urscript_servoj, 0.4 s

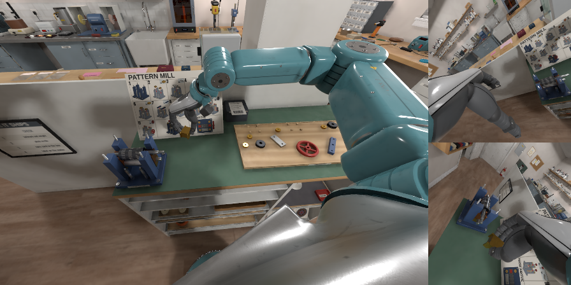R joints 105 51 -95 117 79 -56 30, 476 -133 1061, -1 0 -100, 75 66 -1, 24, tips 15 27 124, 23 66 126, 6 66 125. L joints 120 48 -57 109 89 -115 59, 412 230 1322, 0 0 -100, -100 0 0, 96, tips 15 12 123, 21 -106 124, 4 -106 125. Torso joints 328. Base. Head -30 48. Camera 129 -39 1382, 58 -34 -74, -50 -87 0
servoj([1.8356, 0.8833, -1.6569, 2.0413, 1.3719, -0.9836, 0.5223]) # right
rq_move(192) # right
set_thumb([0.015, 0.027, 0.124]) # right
set_index([0.023, 0.066, 0.126]) # right
set_middle([0.006, 0.066, 0.125]) # right
servoj([2.0968, 0.8296, -0.9911, 1.9084, 1.5545, -2.0076, 1.0306]) # left
rq_move(0) # left
set_thumb([0.015, 0.012, 0.123]) # left
set_index([0.021, -0.106, 0.124]) # left
set_middle([0.004, -0.106, 0.125]) # left
set_torso([0.328])
set_base([0.000, 0.000, 0.0000])
set_head([-0.5233, 0.8360])

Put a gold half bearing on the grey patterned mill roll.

servoj([1.7750, 0.4885, -1.5987, 1.6373, 1.5448, -0.9400, 0.1845]) # right
rq_move(231) # right
set_thumb([0.017, 0.046, 0.119]) # right
set_index([0.023, 0.057, 0.123]) # right
set_middle([0.006, 0.057, 0.122]) # right
servoj([2.0863, 0.8349, -0.9933, 1.9174, 1.5517, -1.9996, 1.0329]) # left
set_torso([0.331])
set_base([0.000, 0.000, -0.0001])
